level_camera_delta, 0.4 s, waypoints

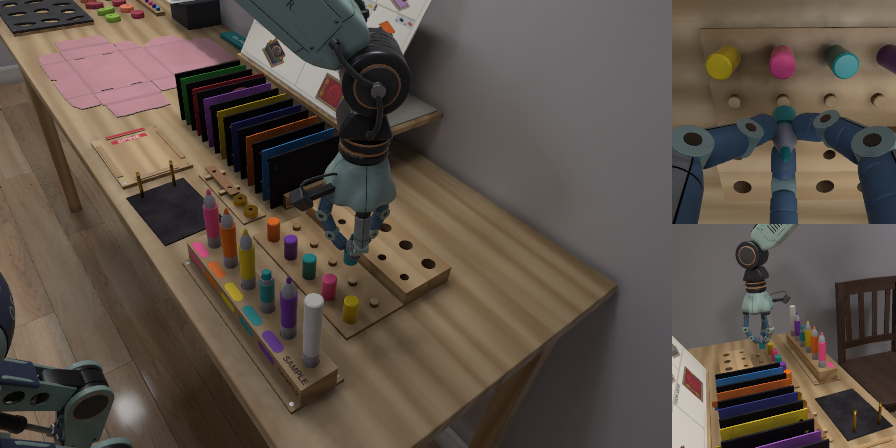R 53 476 523, 0 100 0, -12 0 99, 13, tips 0 -14 146, 13 8 146, -12 7 146. Base. Camera 559, 4 64 76, 100 -6 0

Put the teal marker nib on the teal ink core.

R447445461500500500487t500504498i494497497m506497497
